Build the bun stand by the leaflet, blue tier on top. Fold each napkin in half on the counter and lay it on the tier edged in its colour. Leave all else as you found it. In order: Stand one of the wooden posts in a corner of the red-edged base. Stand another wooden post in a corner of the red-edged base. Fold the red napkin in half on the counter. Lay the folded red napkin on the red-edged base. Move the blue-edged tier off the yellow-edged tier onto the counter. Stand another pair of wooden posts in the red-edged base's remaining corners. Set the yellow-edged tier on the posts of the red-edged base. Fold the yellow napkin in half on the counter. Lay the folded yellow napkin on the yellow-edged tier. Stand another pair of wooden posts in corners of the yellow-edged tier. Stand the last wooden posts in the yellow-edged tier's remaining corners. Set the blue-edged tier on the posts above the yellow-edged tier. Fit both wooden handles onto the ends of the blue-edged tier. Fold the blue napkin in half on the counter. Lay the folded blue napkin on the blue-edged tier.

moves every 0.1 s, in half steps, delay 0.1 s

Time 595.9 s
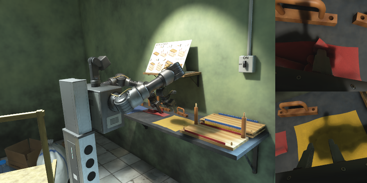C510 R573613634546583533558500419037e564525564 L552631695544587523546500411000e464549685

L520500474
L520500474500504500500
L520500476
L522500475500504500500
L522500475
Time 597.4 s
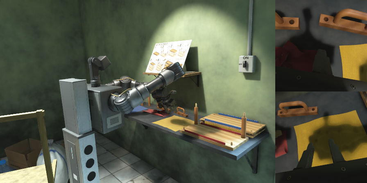C510 R573613634546583533558500419037e564525564 L567628680545587520540500409000e475553666

L486468508501500498500
L469468517501498498500
L456466522501496498500
L451466526501496498500e457452553
L453468523
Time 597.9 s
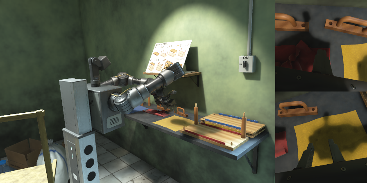C510 R573613634546583533558500419037e564525564 L558618684547585523542501409000e468543676

L462472519499498498500
L473480514499498498500
L486490508
hold
hold
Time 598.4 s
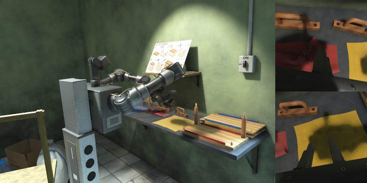C510 R573613634546583533558500419037e564525564 L554615687548585523543500410000e462538682

hold
R499500513 L493500512500498500510
R497502528 L486500525500496500513
R496506547499500502500 L479502543500492500500
R495508557499500502497 L473502553500490500520
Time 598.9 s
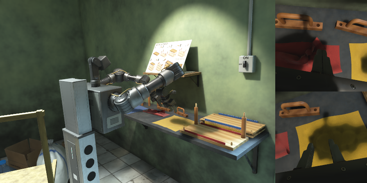C510 R573613641545583532558500419037e563526568 L551615693547585525547500412019e461538685

R495508564 L470504558500490500500
R497508563500500500500 L470502558500490500507
R497508563501500502500 L470502558500490500500
R497508563499500502500 L470502558500490500506
R495508566 L468504558500490500500
